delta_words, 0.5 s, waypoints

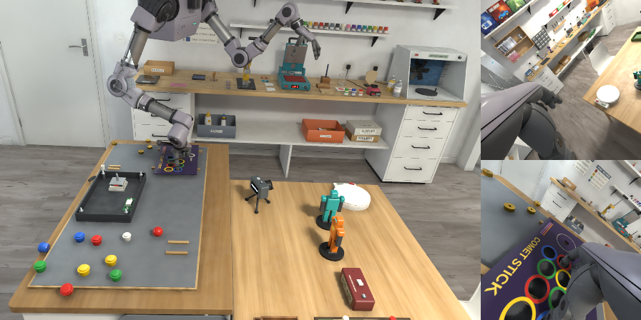R -231 817 1408, 0 100 0, -1 0 100, 50, tips 13 1 125, 24 89 126, 5 44 71, -11 40 63, -27 38 57. L 345 361 1758, 0 100 0, -96 0 29, 96, tips 15 12 123, 26 -105 124, 5 -106 125, -16 -106 122, -40 -102 103. Base. Camera 1723, 3 48 87, 100 -7 0

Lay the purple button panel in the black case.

R right 3 up 43 near 10 ccw 2 close 16t505538496i498467495m500500494r500501495l500500497 L right 0 B500500500
